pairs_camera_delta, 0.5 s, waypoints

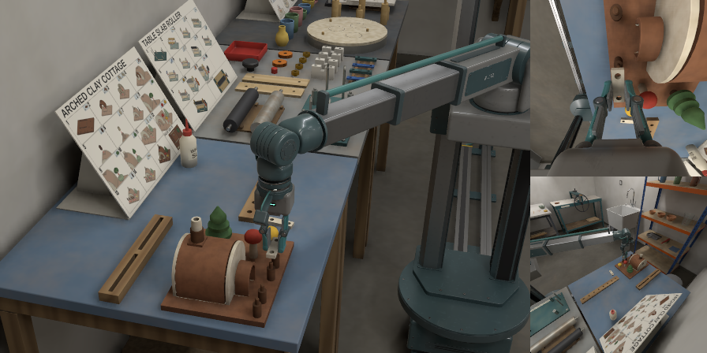R 19 135 1447, 0 86 51, -97 -12 21, 18. Base. Camera 942, 0 -86 -51

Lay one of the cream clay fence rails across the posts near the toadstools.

position x=-2 y=+10 z=+2 rotation rx=+0.0 ry=+0.5 rz=+0.2 grip=-17
